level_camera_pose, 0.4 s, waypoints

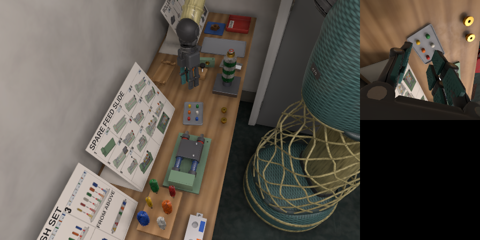R -1 870 818, 1 98 -21, 62 -17 -77, 39. Base. Camera 1021, -4 82 58, 100 5 0
R500717455501598479562483423039 B500500500

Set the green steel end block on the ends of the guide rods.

R503719491520598492523488404039
